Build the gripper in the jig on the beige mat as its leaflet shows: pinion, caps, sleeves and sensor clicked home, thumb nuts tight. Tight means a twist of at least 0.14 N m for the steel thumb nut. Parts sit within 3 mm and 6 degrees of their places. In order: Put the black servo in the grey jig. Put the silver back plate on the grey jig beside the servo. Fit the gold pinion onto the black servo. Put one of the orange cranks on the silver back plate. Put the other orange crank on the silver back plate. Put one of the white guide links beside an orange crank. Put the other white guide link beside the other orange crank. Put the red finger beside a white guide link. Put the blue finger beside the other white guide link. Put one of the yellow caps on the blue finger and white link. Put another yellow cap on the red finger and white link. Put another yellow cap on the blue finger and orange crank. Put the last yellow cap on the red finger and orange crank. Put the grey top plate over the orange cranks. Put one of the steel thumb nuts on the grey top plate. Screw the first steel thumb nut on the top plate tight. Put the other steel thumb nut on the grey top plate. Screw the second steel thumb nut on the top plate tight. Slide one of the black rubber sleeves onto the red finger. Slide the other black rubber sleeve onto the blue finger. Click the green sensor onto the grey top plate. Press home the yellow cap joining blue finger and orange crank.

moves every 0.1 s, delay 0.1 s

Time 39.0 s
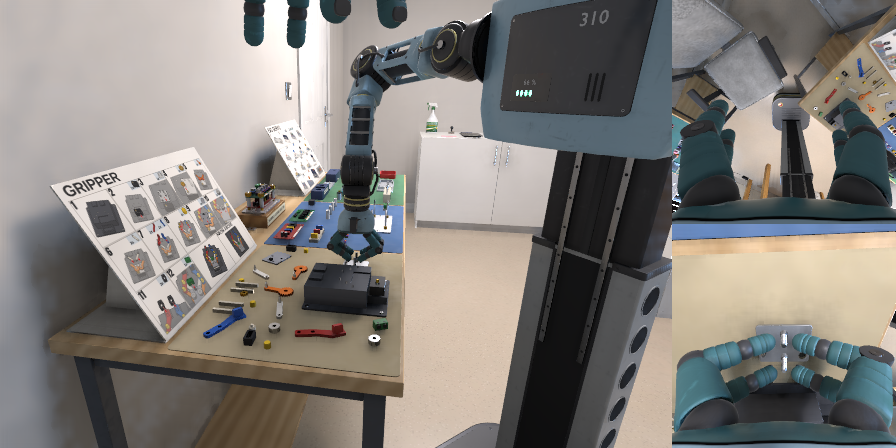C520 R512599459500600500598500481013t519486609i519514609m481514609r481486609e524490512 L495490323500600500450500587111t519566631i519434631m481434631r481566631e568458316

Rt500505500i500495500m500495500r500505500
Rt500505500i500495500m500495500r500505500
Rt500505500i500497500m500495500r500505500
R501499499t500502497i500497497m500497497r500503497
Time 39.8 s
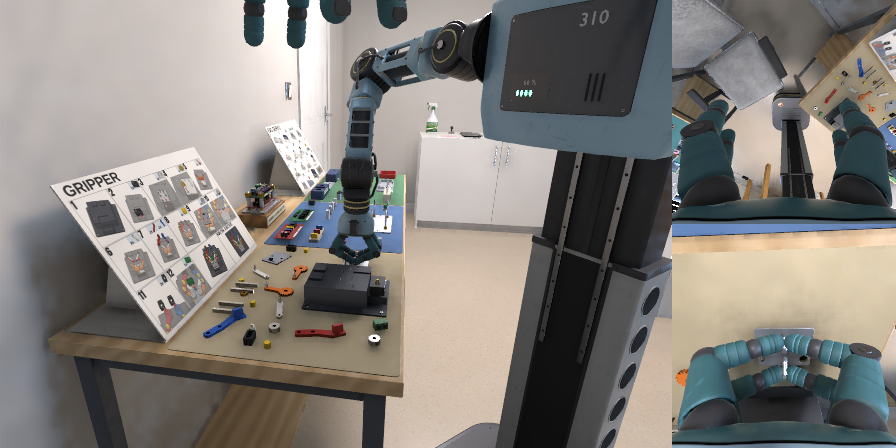C520 R512600459500600500598500481000t519493608i519507608m481508608r481493608e524491512 L495490323500600500450500587111t519566631i519434631m481434631r481566631e568458316

Rt500505497i500492494
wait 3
R501495500
R501489500
R501478500
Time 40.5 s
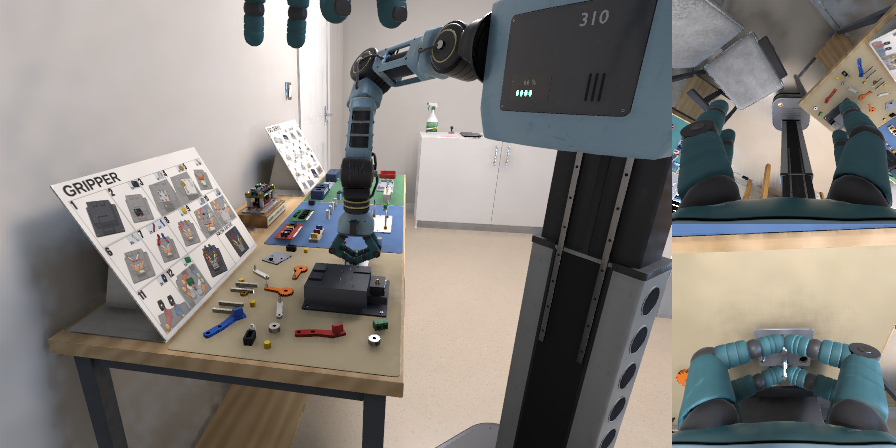C520 R512599459500600500598500481000t519493608i519507607m481508608r481493608e524490512 L495490323500600500450500587111t519566631i519434631m481434631r481566631e568458316

R502469497
R503462486
R505462473500499500500
R506472455
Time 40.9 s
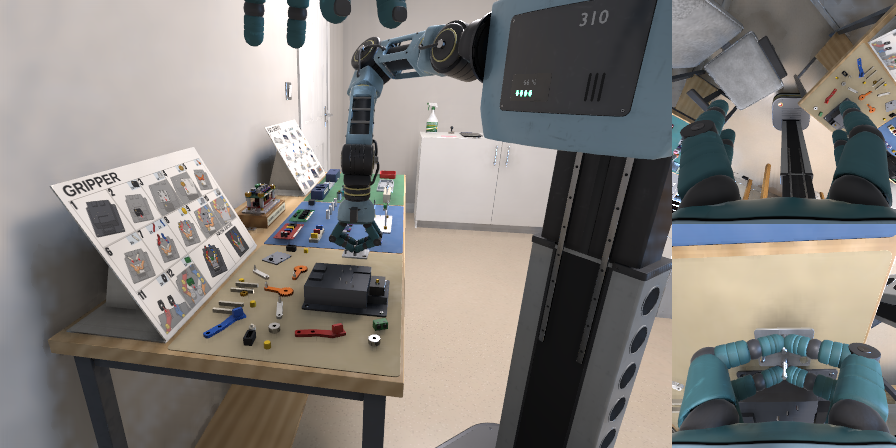C520 R512589456500600500598500481000t519493608i519507607m481508608r481493608e525484512 L495490323500600500450500587111t519566631i519434631m481434631r481566631e568458316

R508485443
R508495435500499500500e483566476
R508498435e482567467
R507501443
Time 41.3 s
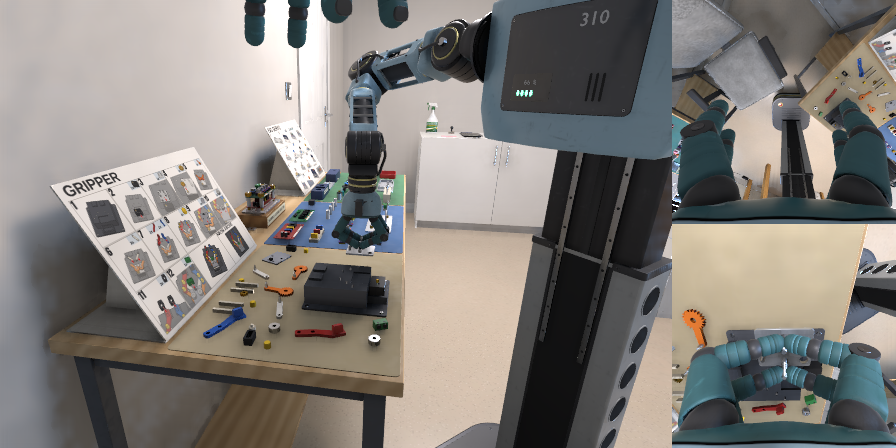C520 R514584441500600501598500482000t519493608i519507607m481508608r481493608e522496509 L495490323500600500450500587111t519566631i519434631m481434631r481566631e568458317

R507504455500499500500
R505508472
R503510486
R501508496
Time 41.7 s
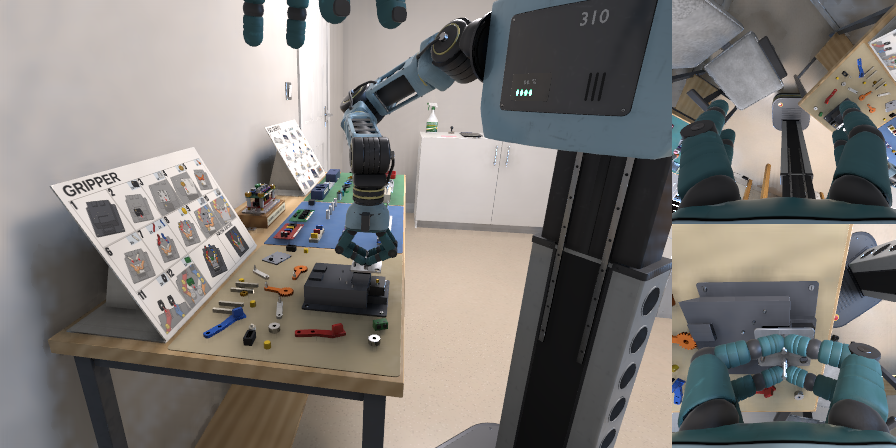C520 R515585424501600501599500483000t519493608i519507607m481508608r481493608e518513498 L495490323500600500450500587111t519566631i519434631m481434631r481566631e568457316

hold
hold
hold
Ri500493495m500491492r500509492
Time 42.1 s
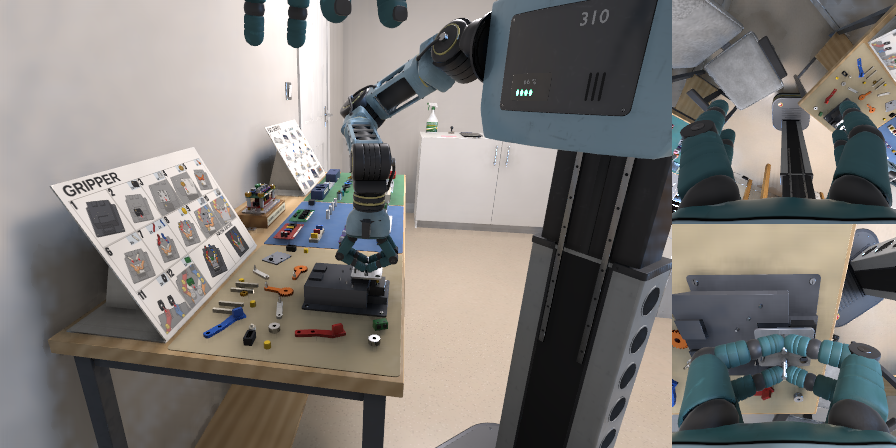C520 R515588423500600501599500483000t519493608i519507607m481508608r481493608e518515497 L495490323500600500450500587111t519566631i519434631m481434631r481566631e568457316

hold
hold
R502500500499500501500
R502501500
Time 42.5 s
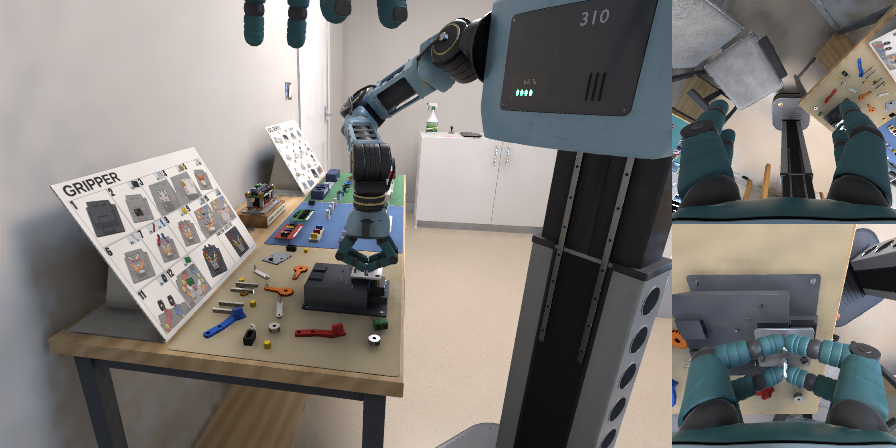C520 R515588423500600500599500483000t519493608i519507608m481508608r481493608e518515497 L495490323500600500450500587111t519566631i519434631m481434631r481566631e568457316

R503503500498500501500
R503503500
R502503500499500501500
R501503500
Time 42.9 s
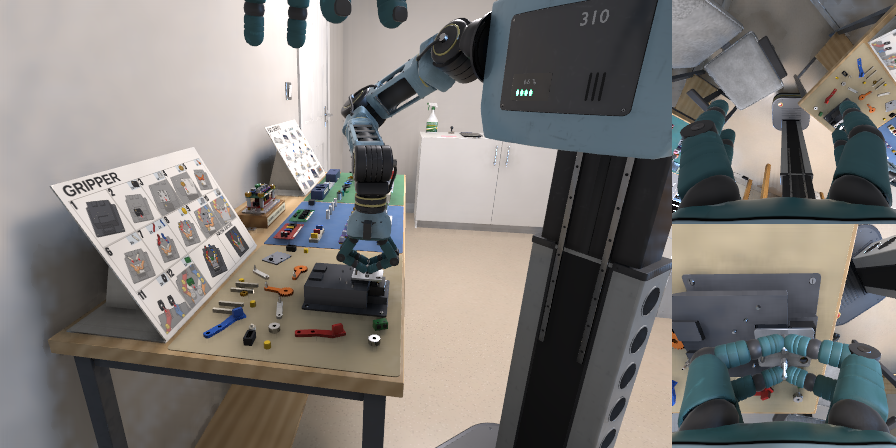C520 R516589423499600499599501483000t519493608i519507608m481508608r481493608e518515498 L495490323500600500450500587111t519566631i519434631m481434631r481566631e568457316

R501504500
R501504500
R501504500
R501503500
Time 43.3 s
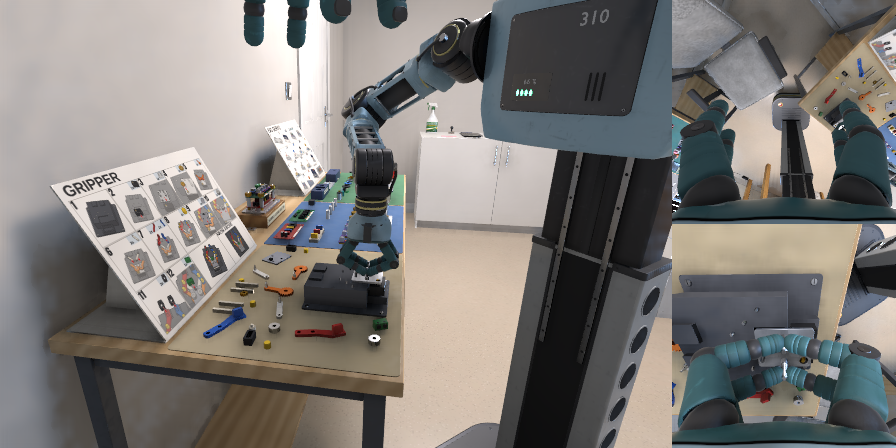C520 R516590423499600499599501483000t519493608i519507608m481508608r481493608e519515498 L495490323500600500450500587111t519566631i519434631m481434631r481566631e568457316

hold
hold
hold
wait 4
Rt500502499i500496498m500495497r500505497
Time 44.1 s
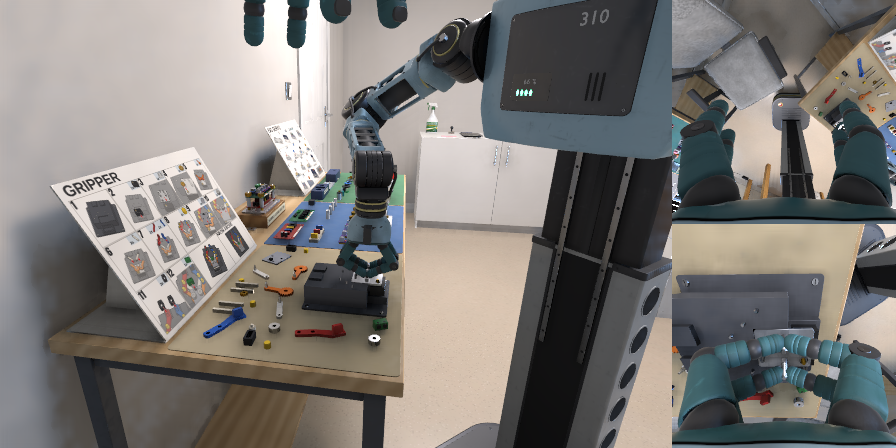C520 R516591423499600499599501483000t519493608i519507608m481508607r481493608e519515498 L495490323500600500450500587111t519566631i519434631m481434631r481566631e568457316

Rt500500499i500500499m500500501r500501500
Rt500498500i500502500m500502500r500498500
R501499499t500496499i500504499m500504499r500496499
Rt500496500i500504500m500504499r500496499
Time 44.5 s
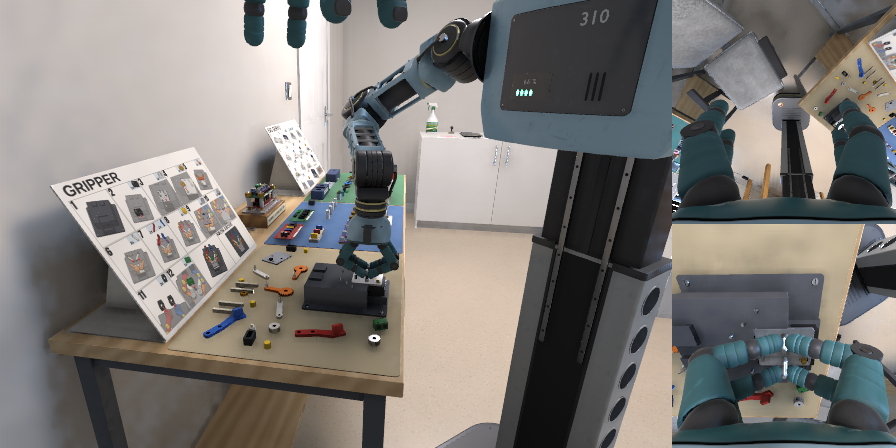C520 R516591423499600499599501483003t519491608i519509608m481510608r481491608e519515498 L495490323500600500450500587111t519566631i519434631m481434631r481566631e568457316

hold
R501499500t500497500r500498500
R501498500t500498501i500502501m500501501r500498501
R501494500m500501501
R500489500t500497501i500503501m500503501r500497501
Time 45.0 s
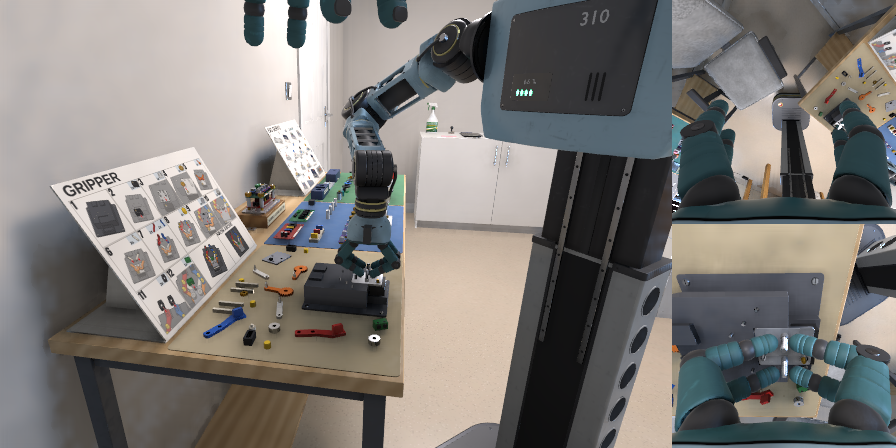C520 R516591423499600499599501483010t519487608i519513608m481513608r481487608e519515498 L495490323500600500450500587111t519566631i519434631m481434631r481566631e568457316

R494482499499500500500r500497501
R484478499498500500500
R466482498497500500500i500502500
R449489497496499501500i500501500
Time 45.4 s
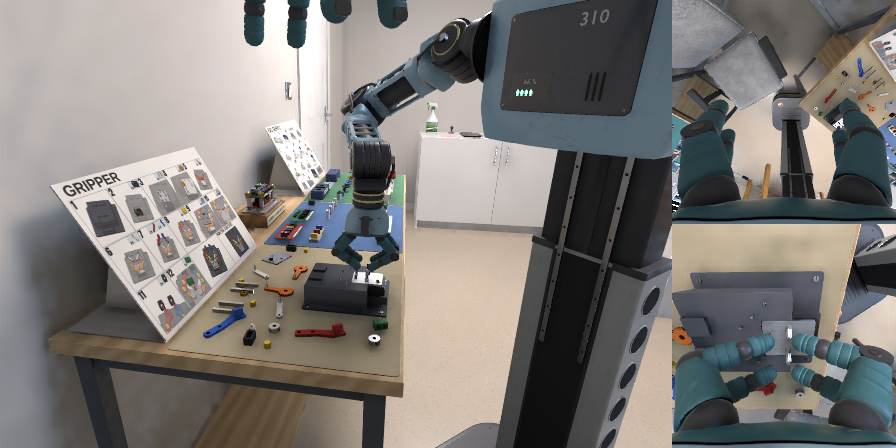C520 R512585423499600497599501483015t519484609i519515609m481516609r481485609e517512499 L495490323500600500450500587111t519566631i519434631m481434631r481566631e568457316

R436496495493499501500
R431498495491498502500
R430499495489498502500
R429498496489498503500
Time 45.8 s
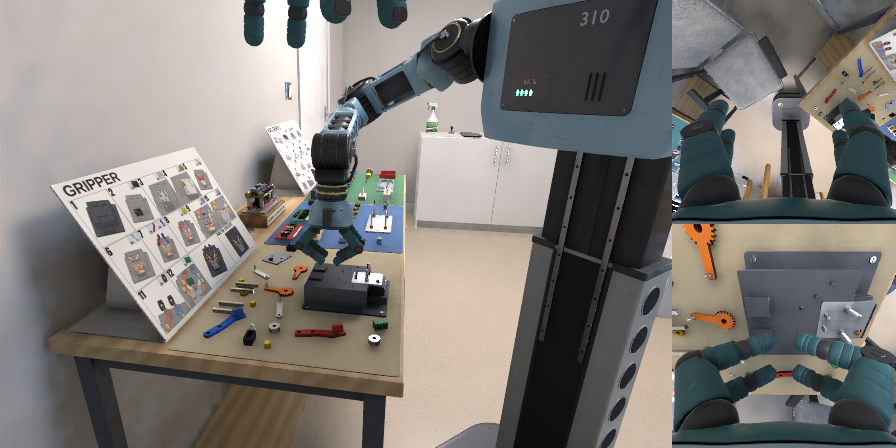C520 R494583421499600491599500484016t519484609i519516609m481516609r481484609e516510498 L495490323500600500450500587111t519566631i519434631m481434631r481566631e568457316

R430498496489499502500
R430499495490499502500
R432504495492499502500
R437511495494499502500
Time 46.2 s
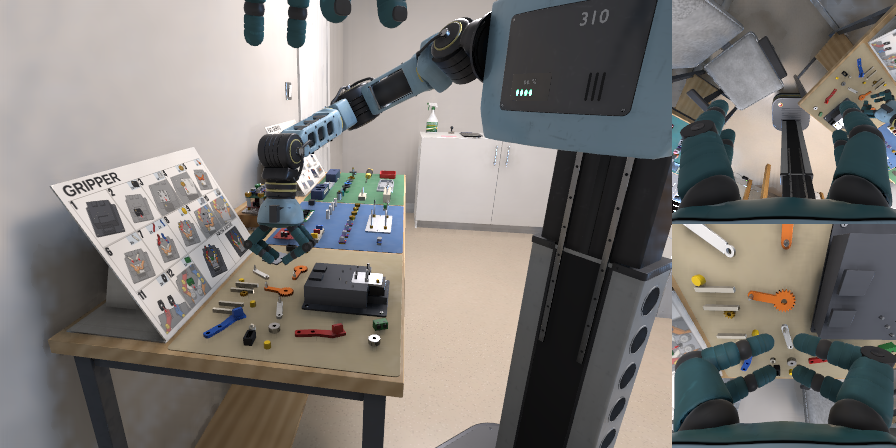C520 R470583420498598478599499486016t519484609i519516609m481516609r481484609e513512494 L495490323500600500450500587111t519566631i519434631m481434631r481566631e568457316

R455521497496499502500
R475530498498500502500
R492529499
R500523500
